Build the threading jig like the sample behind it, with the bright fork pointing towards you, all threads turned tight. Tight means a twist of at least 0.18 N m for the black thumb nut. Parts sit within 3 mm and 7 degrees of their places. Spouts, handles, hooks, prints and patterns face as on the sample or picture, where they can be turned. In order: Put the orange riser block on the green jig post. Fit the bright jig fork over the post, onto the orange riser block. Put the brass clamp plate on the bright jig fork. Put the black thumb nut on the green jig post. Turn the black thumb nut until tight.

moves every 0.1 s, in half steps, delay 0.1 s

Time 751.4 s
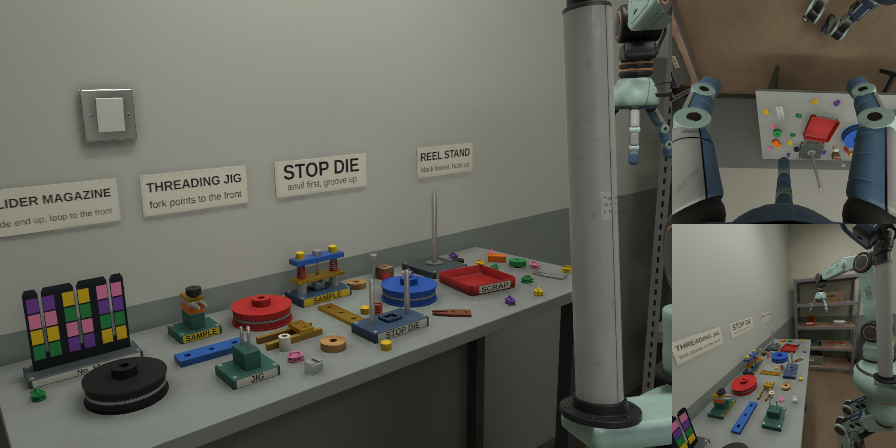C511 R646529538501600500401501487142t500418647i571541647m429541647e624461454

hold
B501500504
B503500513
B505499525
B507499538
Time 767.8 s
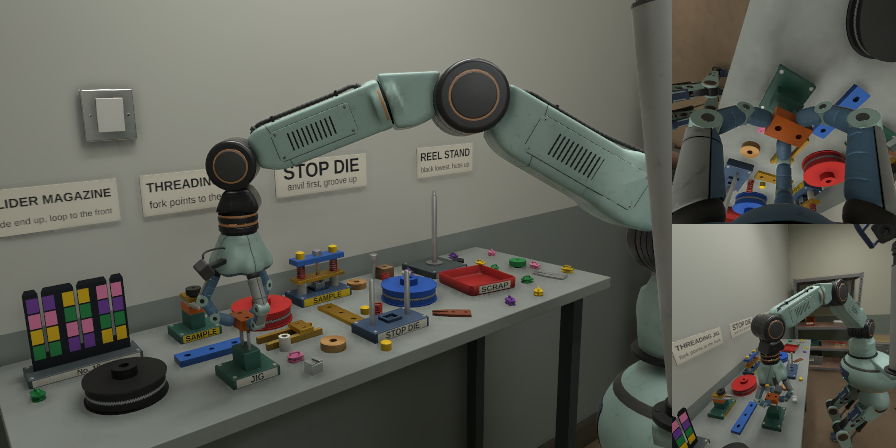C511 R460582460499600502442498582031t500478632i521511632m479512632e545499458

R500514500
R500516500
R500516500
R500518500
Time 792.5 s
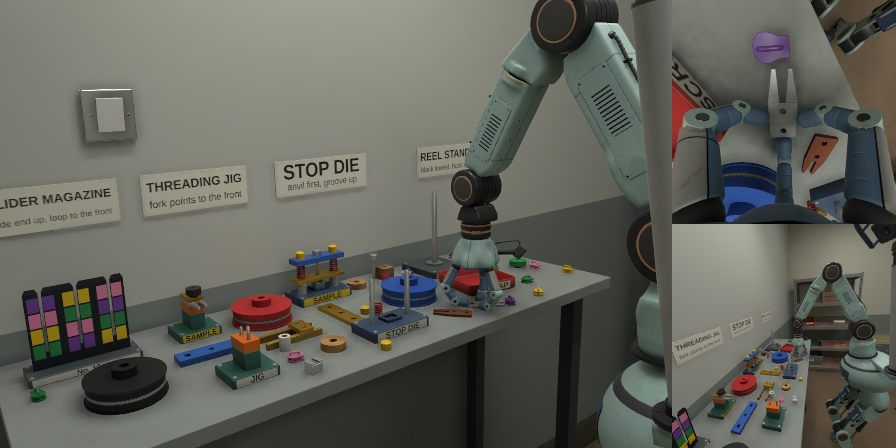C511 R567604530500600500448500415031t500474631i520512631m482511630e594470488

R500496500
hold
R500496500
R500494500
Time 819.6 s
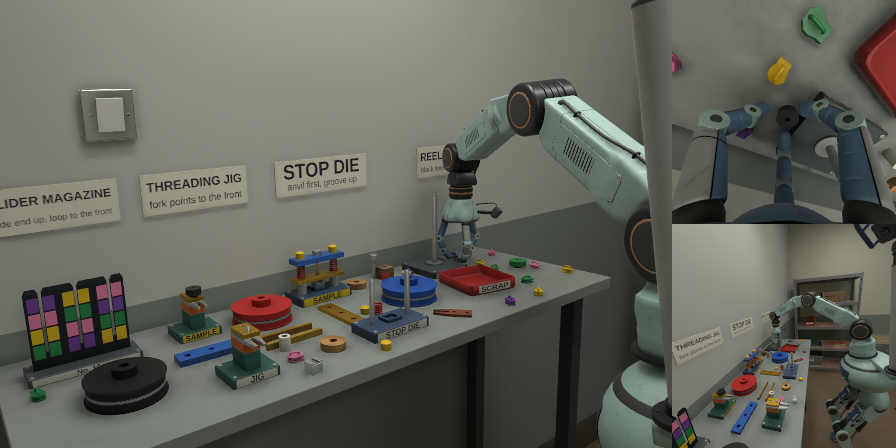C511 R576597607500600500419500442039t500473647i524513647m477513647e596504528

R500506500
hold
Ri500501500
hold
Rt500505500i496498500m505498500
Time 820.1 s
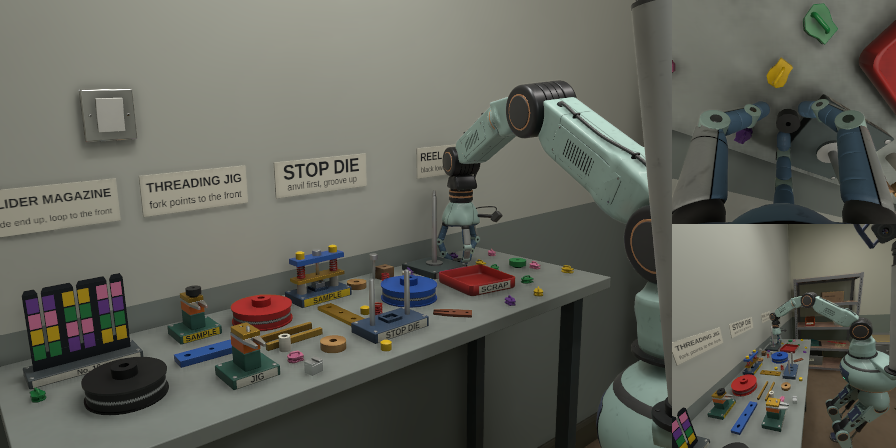C511 R576599607500600500419500442038t500473647i524513646m476513647e596505528

R497500499
R496500498t500505500i496498500m505498500
Rt500505500i496498500m505497500
R497500499t500505500i499501500m501500500
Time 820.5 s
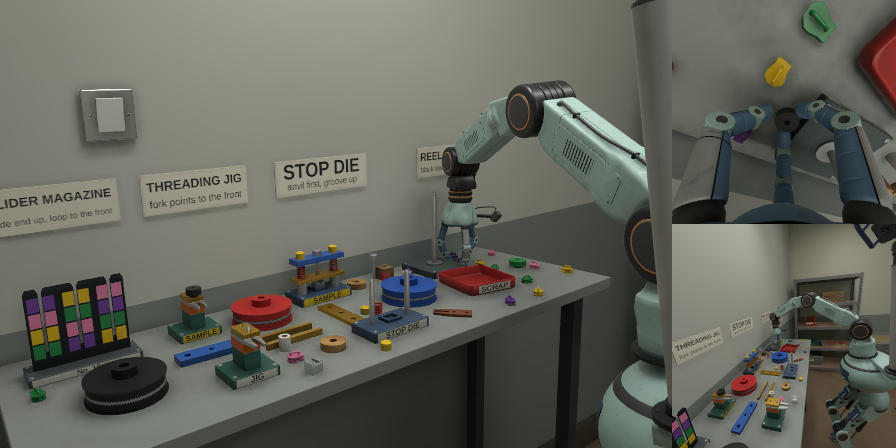C511 R575599606500600500419500442029t500478647i521511647m480511647e596505528

Rt500505500
R499500498500502500500t500505500
Rt500501499i497500499m503499499
Rt500505497i490496496m511495495
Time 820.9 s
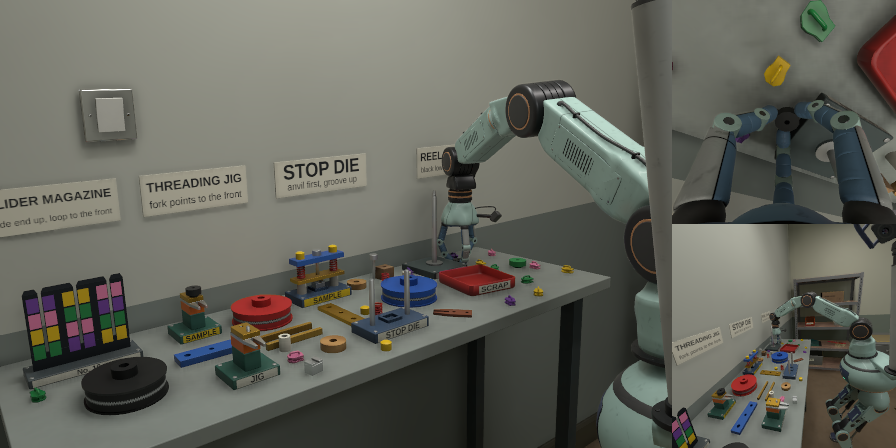C511 R575599606500600500418500442026t500483647i521510647m480510647e596505528

Rt500510495i484493493m517491492
R501498502t500513494i480491491m519490490
R502494503
R504488502t500512494
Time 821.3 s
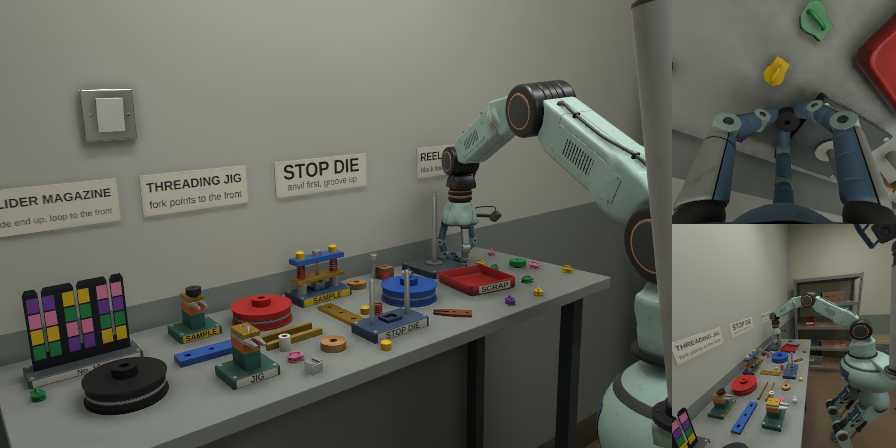C511 R575599606500600500418500442022t500484646i520509646m483509646e596505528

R503484501i481491490
R501480502
R501478502
R501486502
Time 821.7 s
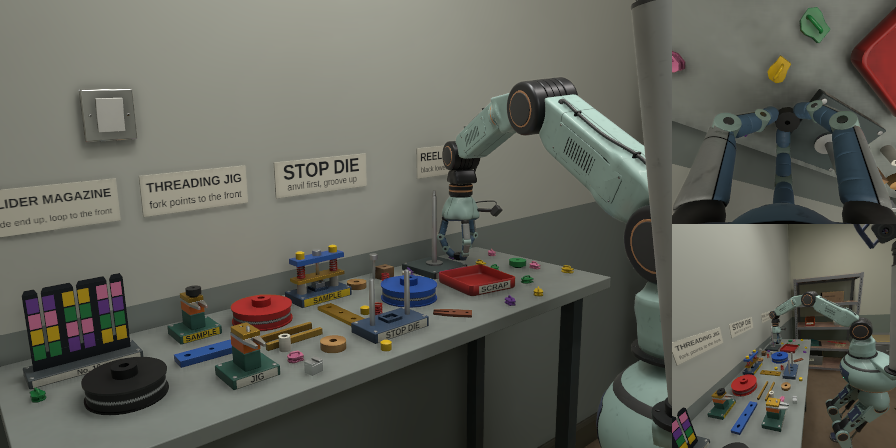C511 R576595607500600500418500442022t500484646i520509646m483509646e596504527

hold
hold
R500490500
R500474500
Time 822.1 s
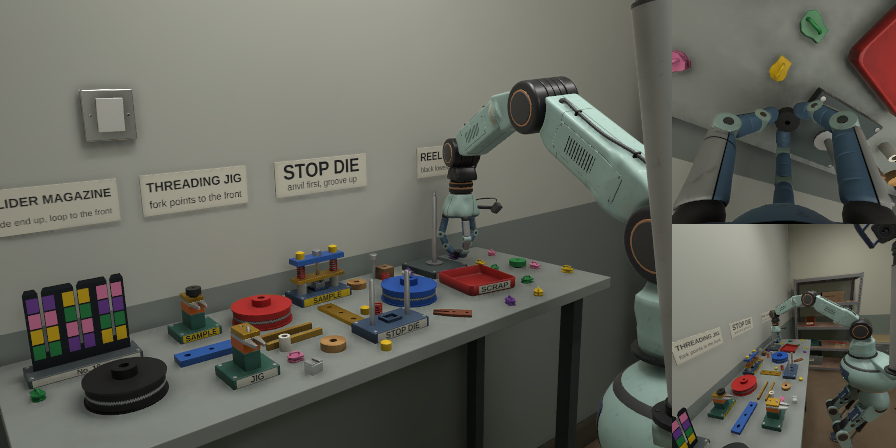C511 R576594607500600500418500442022t500484646i520509646m483509646e597503527

R500454500
R502434499
R500414500
R500400500
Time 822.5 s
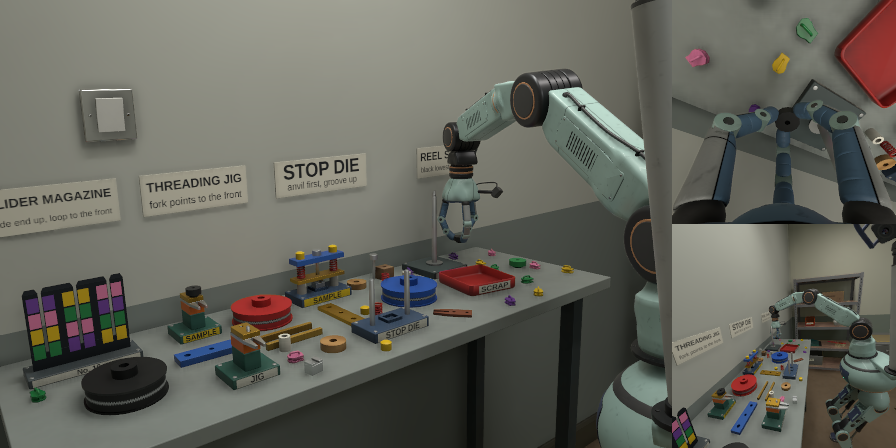C511 R576581607500600500418500442022t500484646i520509646m483509646e597500525

R500392500
R499394498500498500500i480492490m519492490
R492404488500494500500
R481414474500490500500
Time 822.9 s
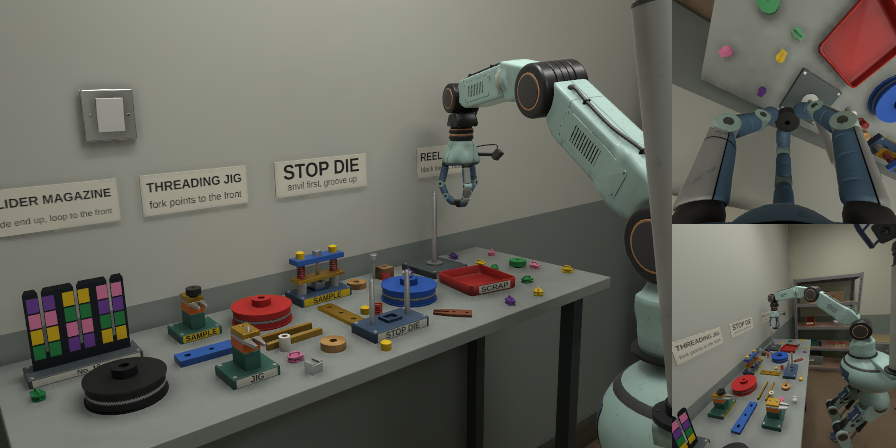C511 R575558606500600500419500442022t500485646i520510646m483509646e598496522

R462430451499480498500
R447454432499472498500
R438474418500468500500
R436490415498466501500
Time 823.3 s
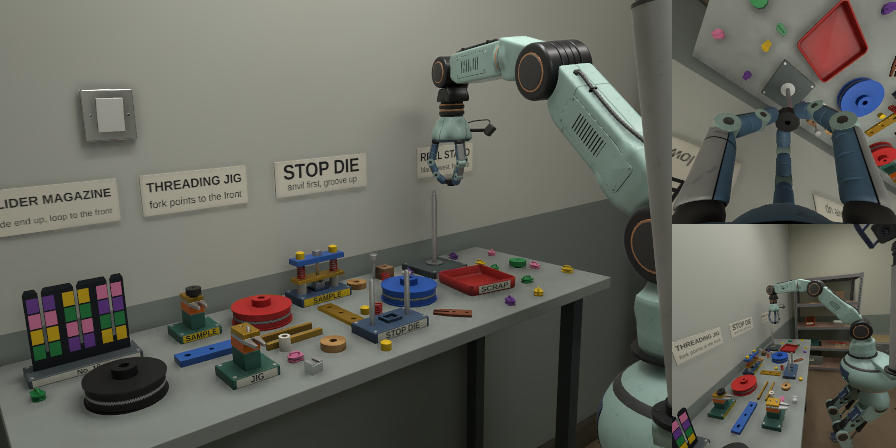C511 R566545595500600501430501429022t500485646i520510646m483509646e596488514

R434502414498466501500
R434510414498466501500
R435514413500466500500
R436516415500466500500
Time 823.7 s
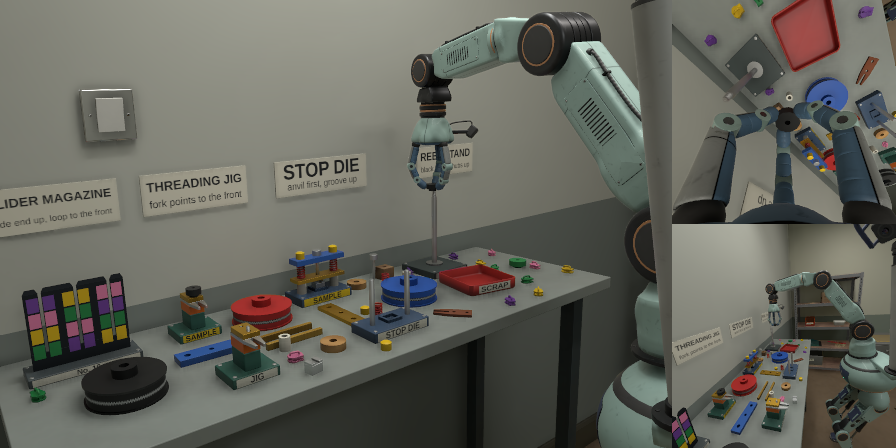C511 R553545578500600500448500415022t500485646i520510646m483509646e593478501

R435518416498466501500
R435520416498466501500
R435520416500466500500
R435520413500466500500t500511495m519493491
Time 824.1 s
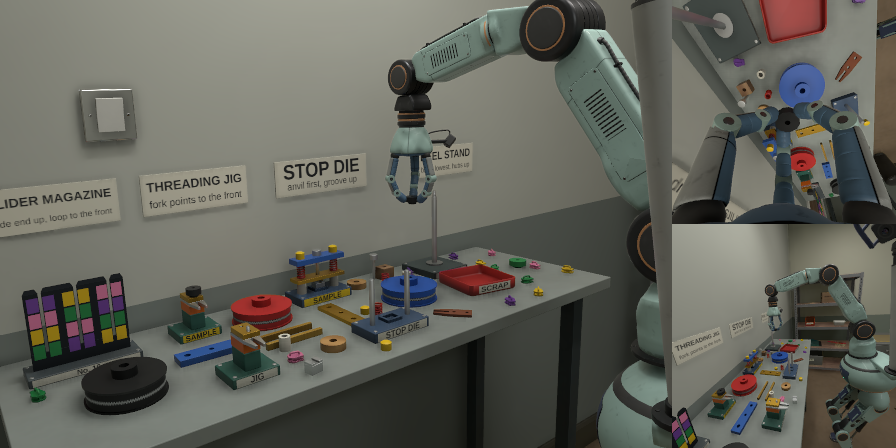C511 R537550557500600500475500403022t500485646i520510646m483509646e591473490

R435518413498466501500
R435518416498466501500
R436518418498466501500
R435518416498466501500
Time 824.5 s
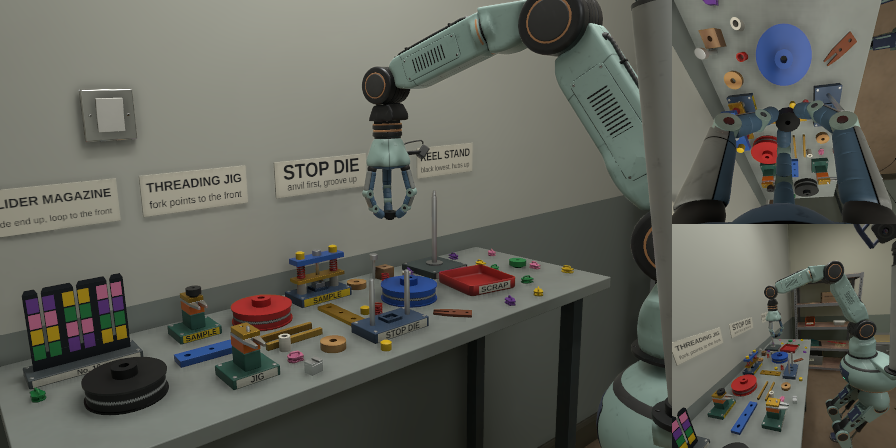C511 R524554540500600500498500400022t500485646i520510646m483510646e587471484

R436520415500466500500
R437520417500466500500
R435520416498466501500
R435518416498466501500
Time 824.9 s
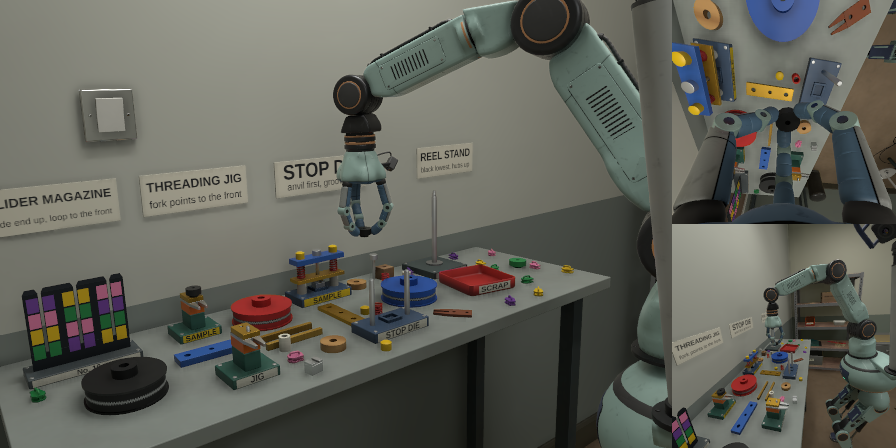C511 R508559519501600501527500404022t500485646i520510646m483510646e582472479

R434518414498466501500
R435520416498466501500
R435520416498466501500
R435520413498466501500
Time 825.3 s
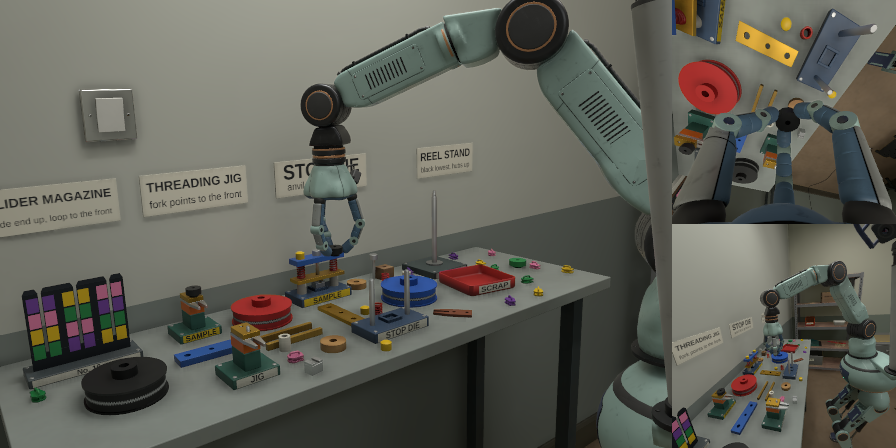C511 R493563501501600500552500414022t500485646i520510646m483510646e573475475

R437520417499466503500
R436520418499466503500
R436520418500466500500
R436522418500466500500
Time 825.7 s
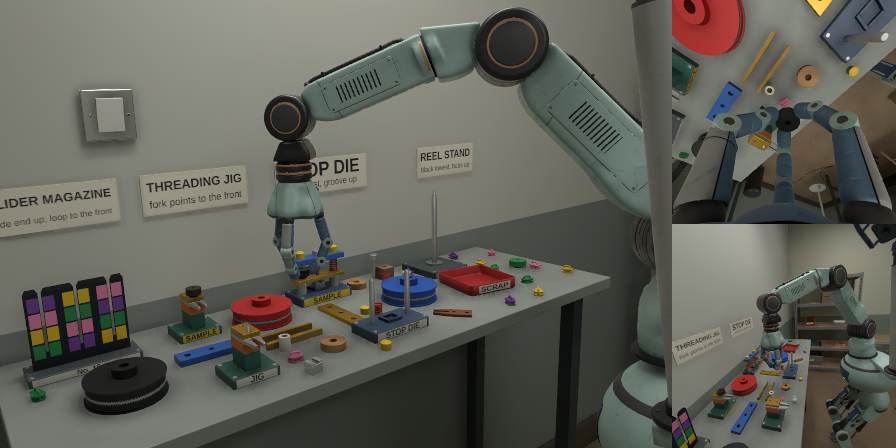C511 R479567482500600500572500431022t500485646i520510646m483510646e563482469

R440522420498468501500
R445522428498472501500i479493490
R453522437498476501500
R461520449499480503500
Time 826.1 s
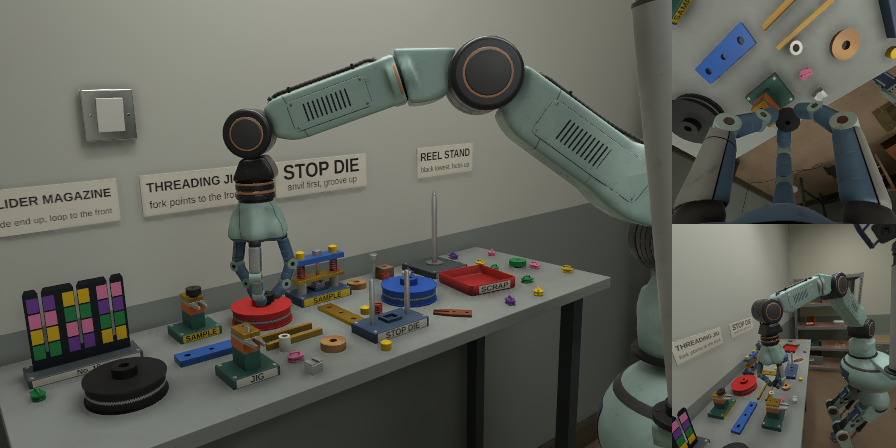C511 R466572465501600500586499449022t500485646i520510646m483510646e552492462

R474518467501486502500
R486516483500492500500
hold
R499502498
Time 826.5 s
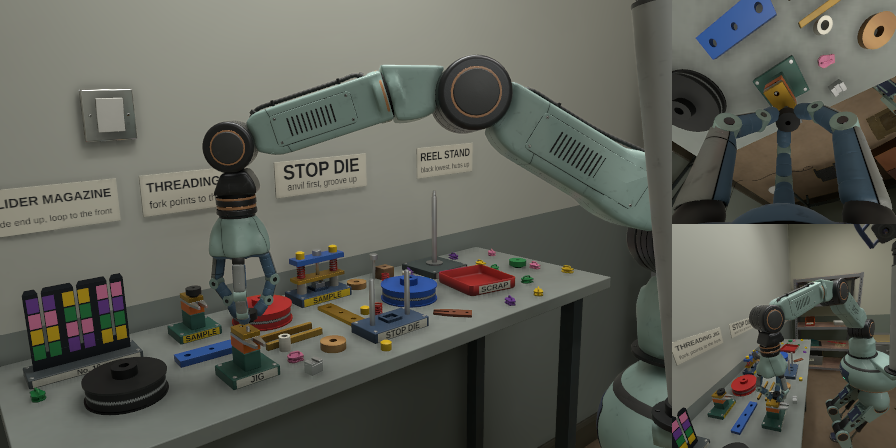C511 R461576459501600500591500458022t500485645i519511646m483510647e546498458

R500500500
hold
hold
R499502503499500498500
R498506504498500497500
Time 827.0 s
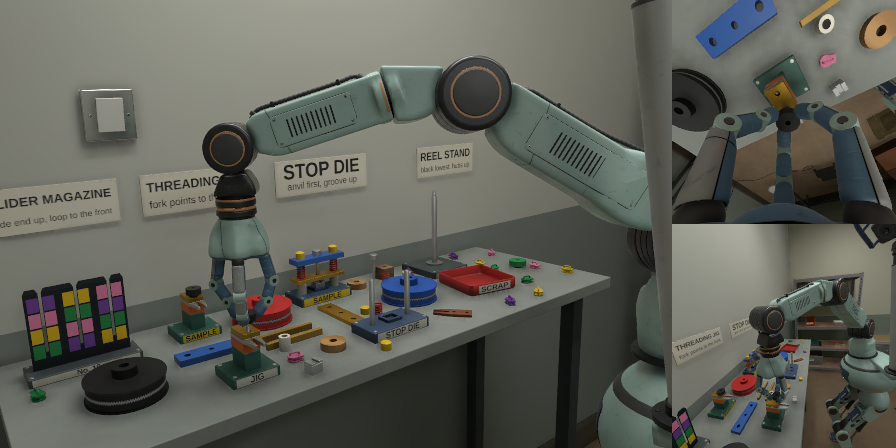C511 R460576459500600500591500458022t500485645i519511646m483510647e546498458

R498510504498500497500
R498510501498500497500
R500508500
R500506500
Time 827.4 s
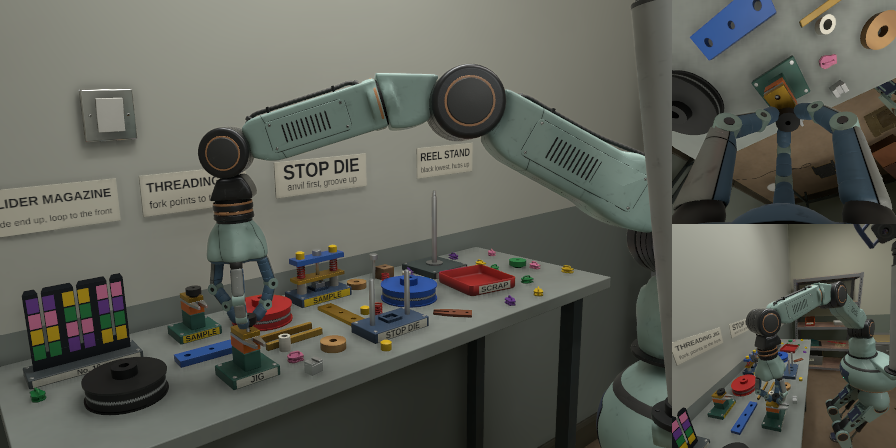C511 R460578459503600498591497458022t500485645i519511646m483510647e544501458

R500506500
R500506500t500509495i480491489m520493490
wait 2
R500504500t500505498i489495496m510496496
Rt500500501i500500501m500500501
Rt500498500i502501500m498501500
Rt500496500i503502500m497502500
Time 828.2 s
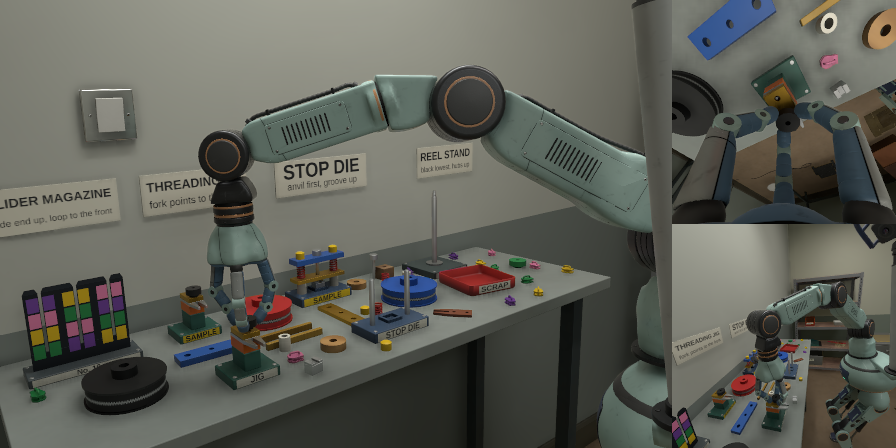C511 R460579459503600498591497458025t500484646i521511647m481510647e544501458

Rt500490500i506504500m494504499
Rt500489501i506504500m494504500
Rt500493501i501502500m497502500
Ri499500500
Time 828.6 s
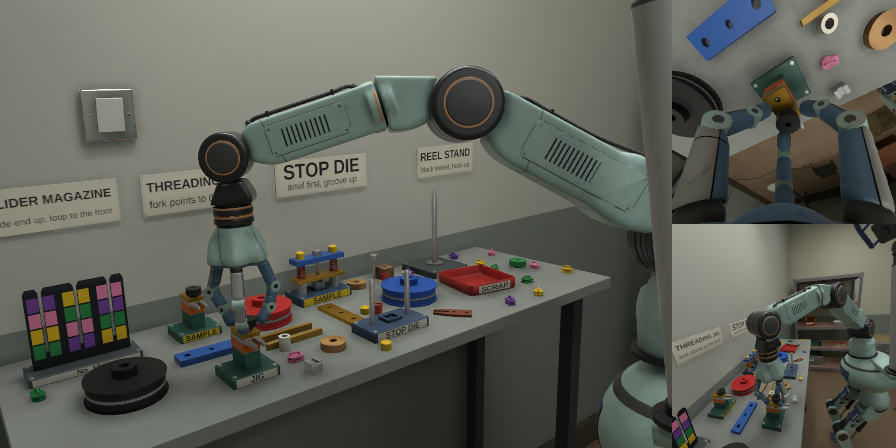C511 R460579459503600498591497458038t500475646i525514647m476514647e544501458

Rt500499500
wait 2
R500500500500496500500
R503498501501490502500
R504498500502484503500
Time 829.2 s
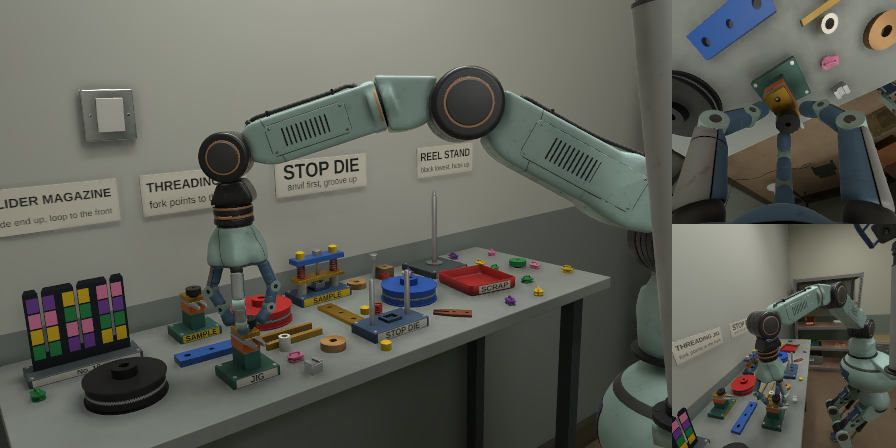C511 R460579459503600498591497459040t500472646i525514647m476514647e544501458

R506496498502482503500
R504496500502484503500
R503498501499488503500
hold
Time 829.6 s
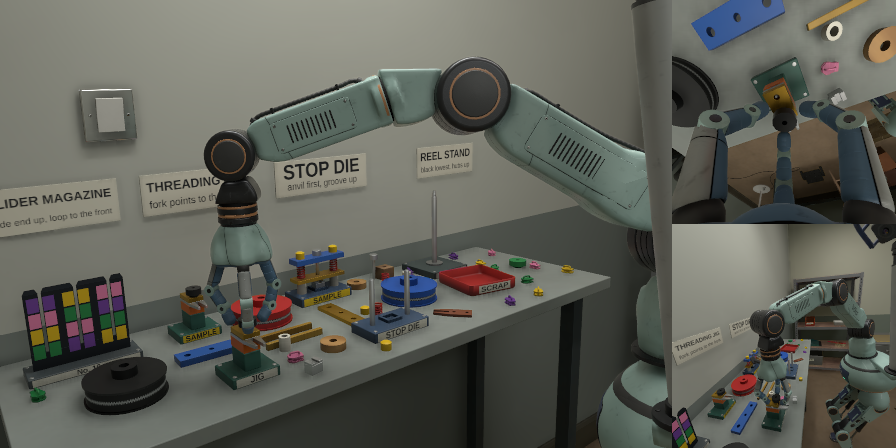C511 R461579459501600500595500470040t500472646i525514647m476514647e546498458

R500500500500498500500
hold
R500500500
Rt500505500i496497500m505497500
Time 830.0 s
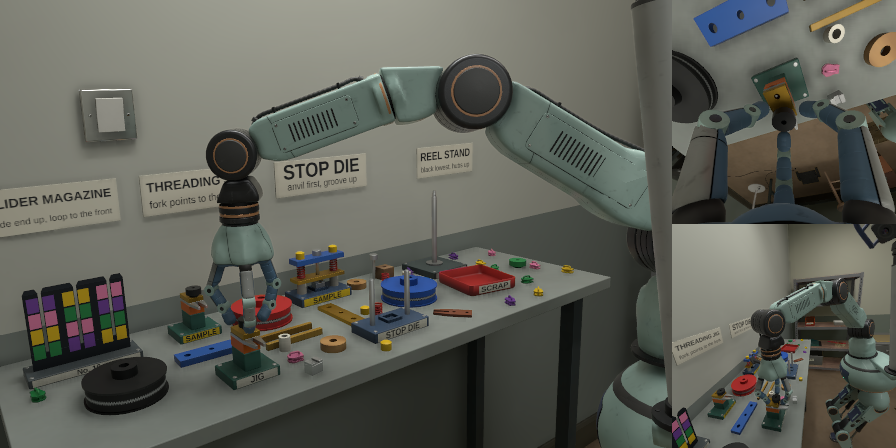C511 R461579459500600500596500473040t500472646i525514647m476514647e546498458

hold
Rt500505500i495497500m505497500
Rt500505500i495498500m505497500
Rt500505500i495498500m505497500
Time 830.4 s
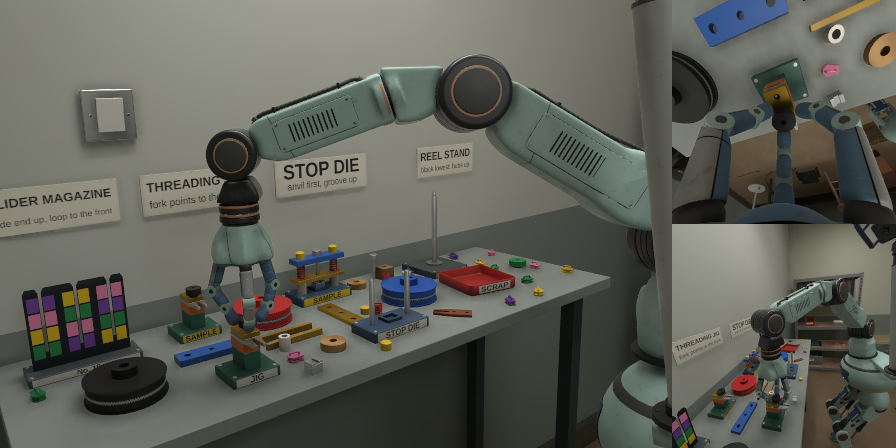C511 R461578459500600500596500473030t500478646i520511647m480511647e546498458

Rt500505500i495497500m501500500
Rt500501500i499499500m502499499
Rt500506497i493496496m509495495
Rt500510495i488493493m515491492
Ri487493493m515491493
Ri488493494
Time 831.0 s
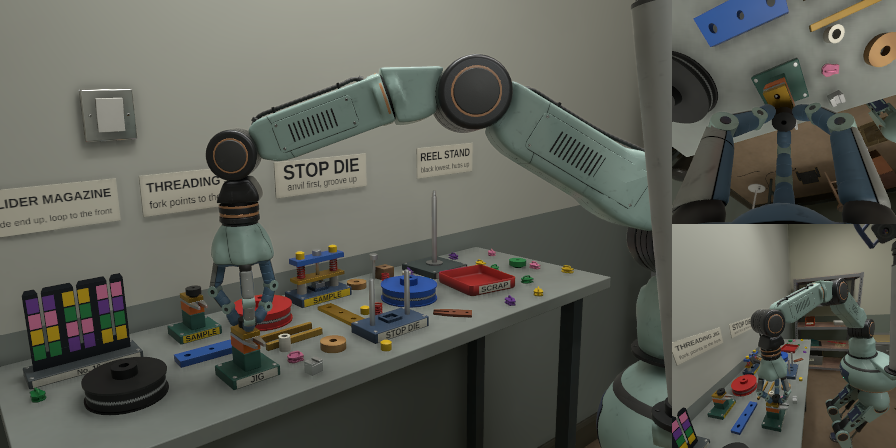C511 R461579459500600500596500473023t500481646i517510646m482510646e546498458

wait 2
R500498500500524500500t500510496
R500500500500554500500
R500500500500582500500
R500500500500604500500
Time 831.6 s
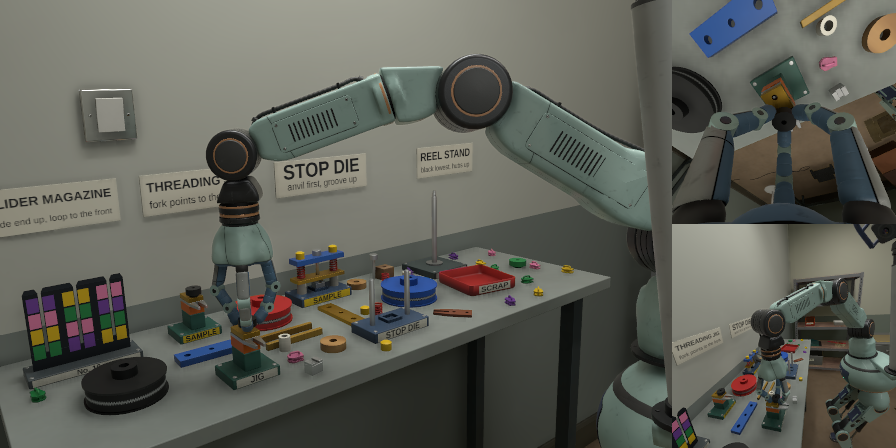C511 R461579459500600500589500455023t500481646i517509646m483510647e546498458

R500500500500616500500t500512494i485492492m515490491
R500500500502616499500t500513494i483491491m517488491
R500500500501618497500t500514493i481490489m519487489
R500500500499618498500
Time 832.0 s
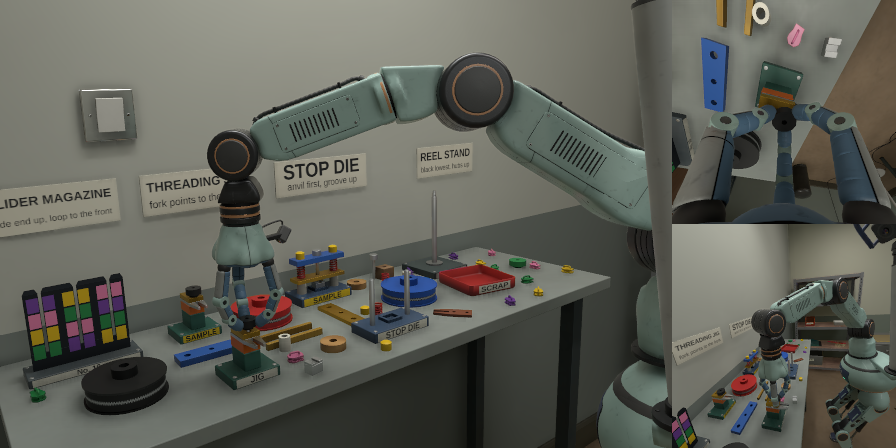C511 R461579459500600500527500404023t500481646i517509646m483510647e547498458

R499500503500618500500
R501498502500618500500m518487489
R500498500500618500500
R498500501500618500500
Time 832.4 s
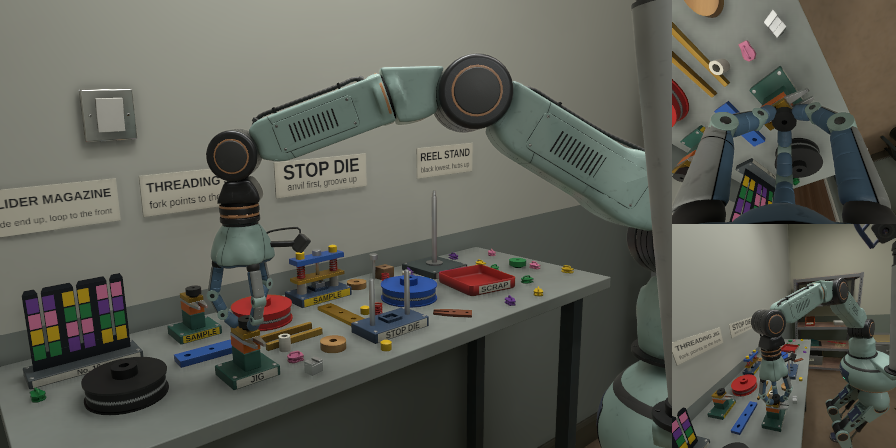C511 R461579459500600500451500413022t500481646i517509646m484510647e547498458

R499500503500614500500
R501500502499616498500
R501500502499618498500
R499500503500618500500i480492489
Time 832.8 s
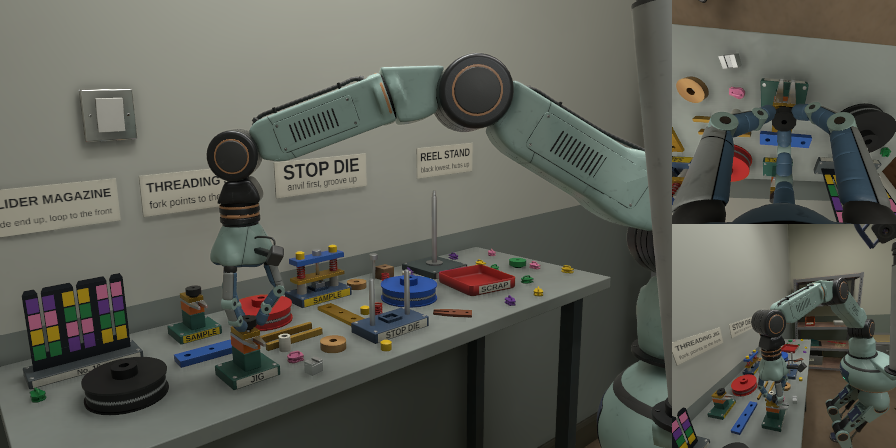C511 R461579459500600500402500482022t500481646i517509646m484510646e547498458

R501498502500616500500
R501500502500616500500
R499500503500616500500
R501498502500616500500
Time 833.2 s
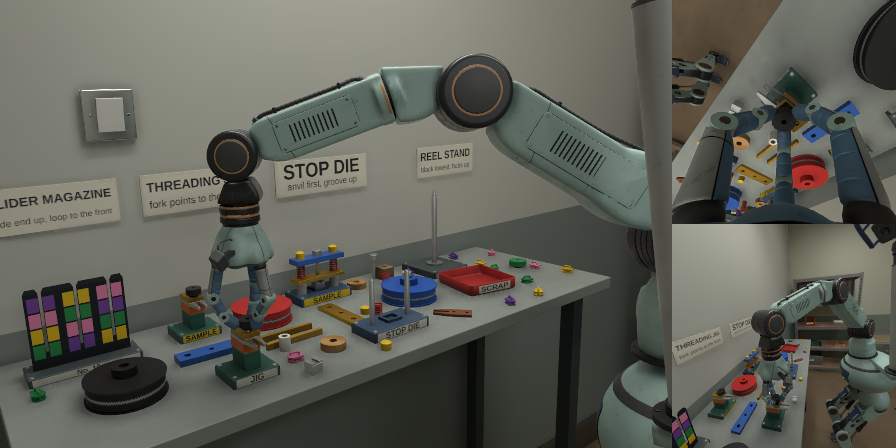C511 R461579459500600500432500574022t500481646i517509646m483509646e547498458

R501500502499618498500
R501500502499618498500
R501500502502616499500
R500500500502616499500
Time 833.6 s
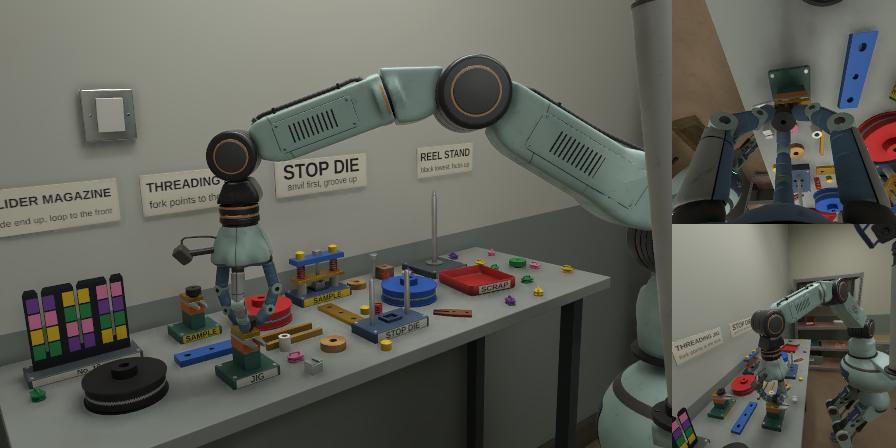C511 R461579459500600500515500599022t500480646i516509646m483509646e546498458

R500500500500618500500
R501498502500614500500t500512495i486493493m514491493
R501498502500594500500t500504498i495498498m505497498
R500500500500566500500t500499500i501500500m499500500
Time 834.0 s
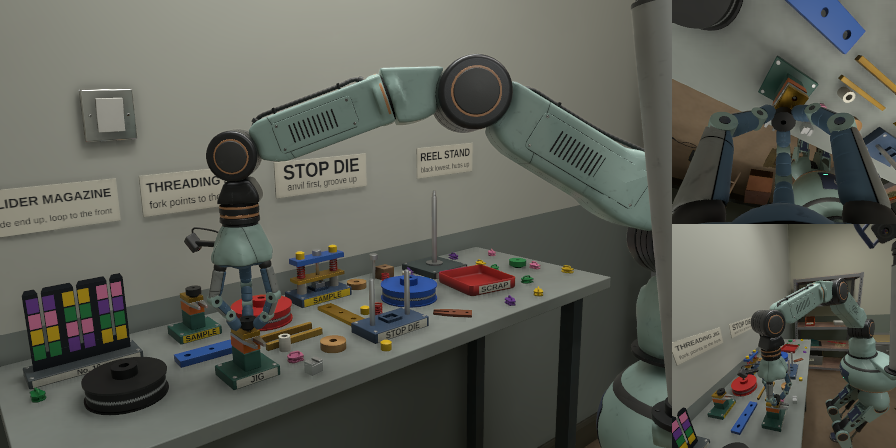C511 R461579459500600500585500552023t500480646i516509646m483509647e546498458

R500500500500536500500t500497500i503502500m498501500
Rt500495500i504502500m497502500
Ri503502500
Rt500498500
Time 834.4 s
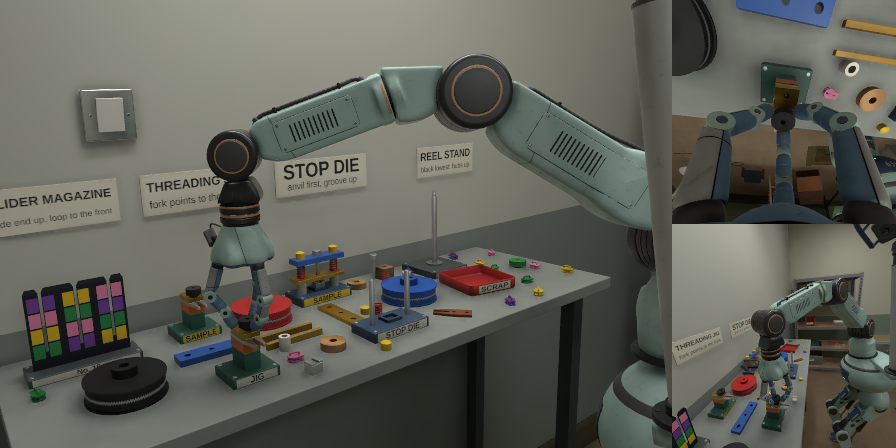C511 R461579459500600500597500523029t500477646i519511646m480511647e546498458

R500500500500496500500i502501500m498501499
R500500500500476500500
R500500500500452500500t500499500i501501500m499501500
R500500500500424500500
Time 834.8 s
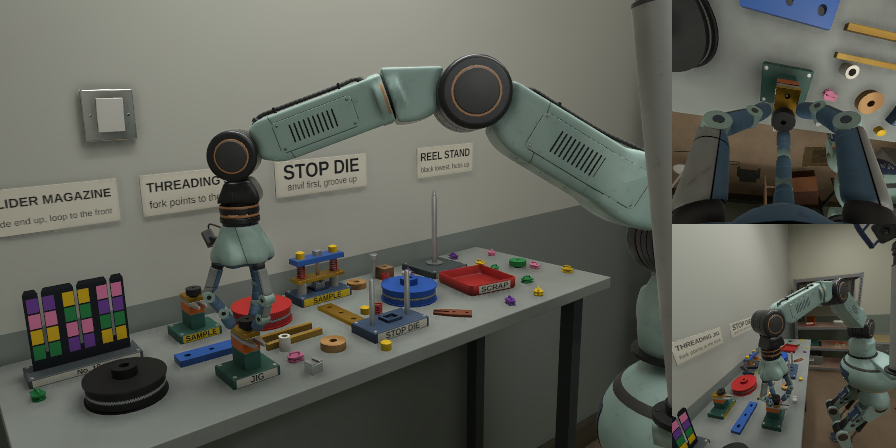C511 R461579459500600500596500527034t500475646i521512646m478512646e546498458

R500500500500402500500
R500500500501392502500
R500500500501392502500
R500500500500392500500
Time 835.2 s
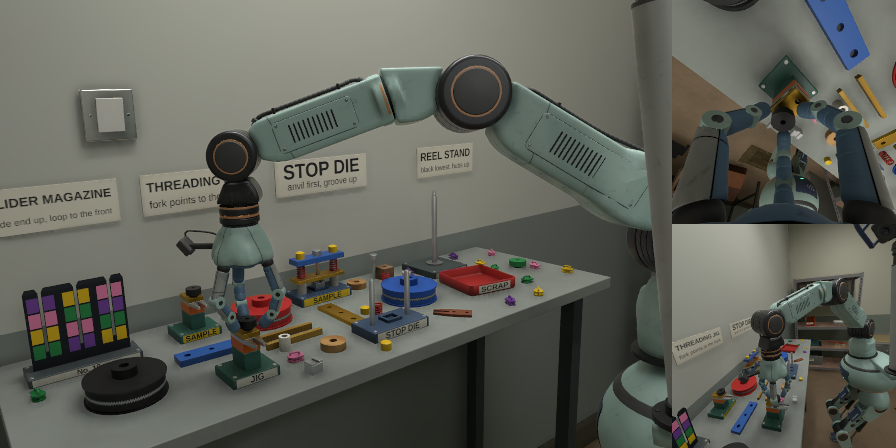C511 R461579459500600500563500578036t500474646i522513646m477513647e546498458

R500500500500392500500
R500500500500392500500
R500500500500390500500
R500500500500390500500
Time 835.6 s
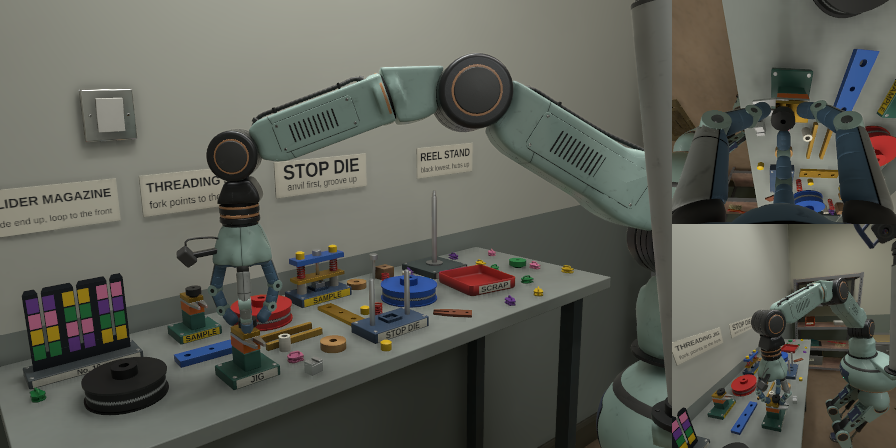C511 R461579459500600500475500597036t500474647i522513646m477513647e547498458

R500500500500390500500
R500500500500390500500
R500500500500392500500
R500500500500390500500
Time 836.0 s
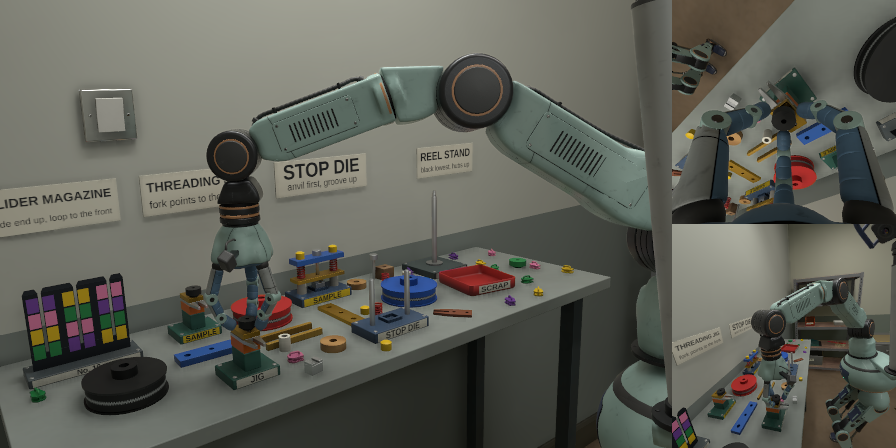C511 R461579459500600500412500547036t500474647i522513646m477513647e547498458

R500500500500390500500
R500500500500390500500
R500500500500390500500
R500500500500390500500
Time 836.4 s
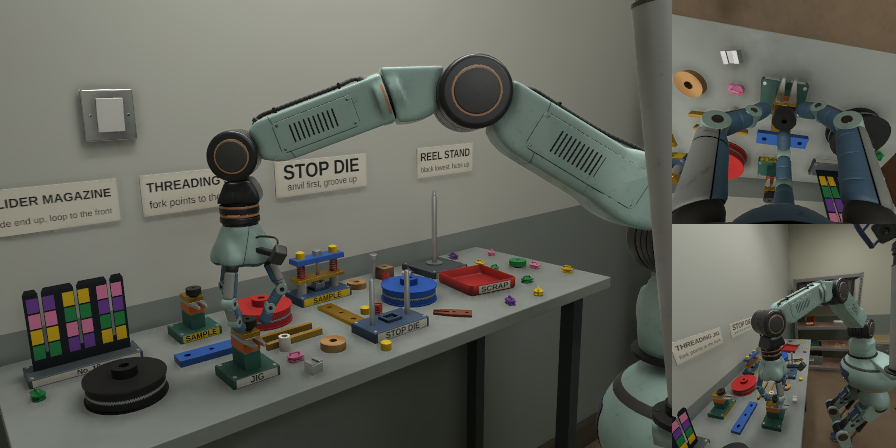C511 R461579459500600500406500466036t500474647i522513646m477513647e547498458

R500500500500392500500
R500500500500392500500
R500500500500392500500
R500500500500390500500
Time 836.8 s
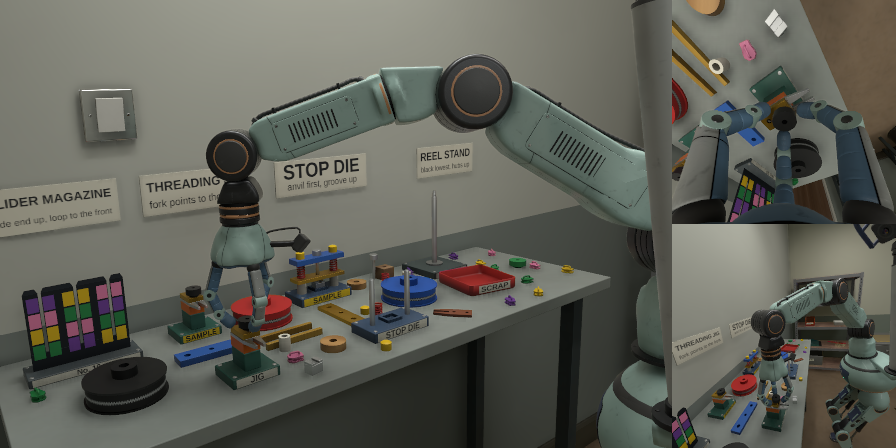C511 R461579459500600500462500407036t500474647i522513646m477513647e546498458

R500500500501392502500
R500500500501390502500
R500500500500392500500
R500500500500390500500
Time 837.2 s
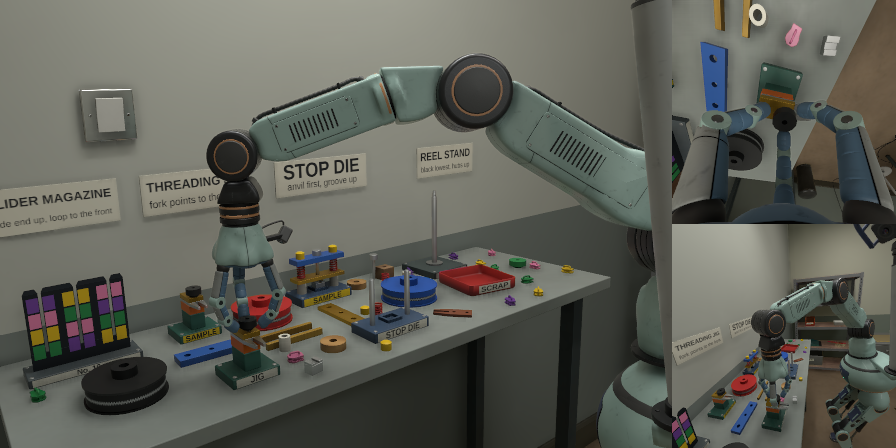C511 R461579459500600500543501410036t500474647i522513646m477513647e547498458

R500500500500394500500t500505500i496498500m505498500
R500500500500414500500
R500500500500440500500t500505500i496498500m505497500
R500500500500466500500t500505500i496498500m505497500
